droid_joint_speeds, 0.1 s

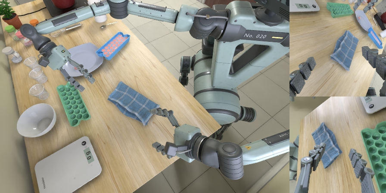R joints 56 101 -61 53 141 -106 132, 337 -659 891, 29 66 -70, 26 -76 -60, 63. L joints 100 -13 -105 54 -20 56 -17, 482 -352 890, -38 -72 -58, -71 -17 68, 112. Torso joints 264. Camera 645 -344 1378, -50 -10 -86, -16 99 -2

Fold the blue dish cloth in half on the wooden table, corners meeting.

[0.00, -0.01, 0.04, -0.02, -0.03, -0.02, 0.02, 0.11, 0.00, 0.00, 0.00, 0.01, 0.00, 0.00, 0.00, 0.00, 0.000]
